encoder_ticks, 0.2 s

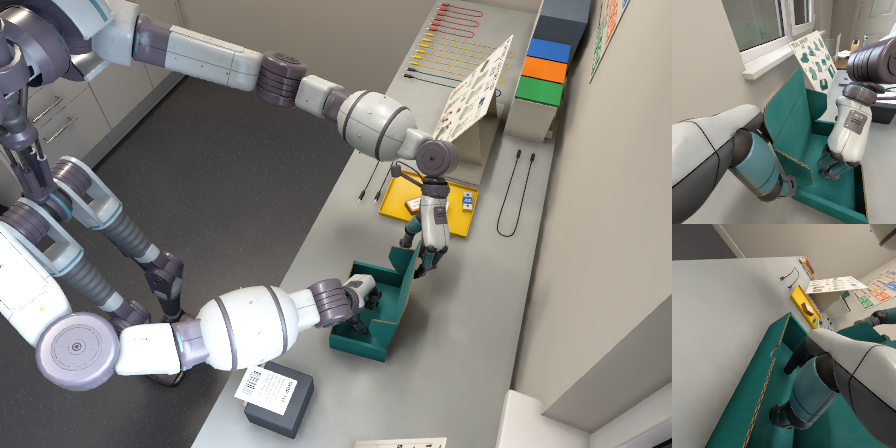R joints 80 23 -85 68 89 -38 -61, 816 41 803, 34 0 -94, 0 100 0, 38, tips 20 17 153, 21 98 154, 8 54 93. L joints 80 26 -59 48 98 -67 -32, 878 148 923, -27 -25 -93, -68 73 0, 26, tips 21 -26 153, 22 -91 154, 9 -54 93. Torso joints 522. Base. Camera 960 -498 1878, -24 57 -79, 93 37 -1
2962,2306,1080,2826,3060,1614,1353,38,20,17,153,21,98,154,8,54,93,2963,2346,1381,2598,3161,1288,1685,26,21,-26,153,22,-91,154,9,-54,93,522,0,0,2048

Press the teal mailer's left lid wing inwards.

2953,2298,1083,2803,3074,1610,1331,35,29,21,154,23,100,155,8,54,93,2960,2349,1388,2597,3165,1297,1778,25,21,-26,153,22,-90,154,9,-54,92,521,0,0,2048
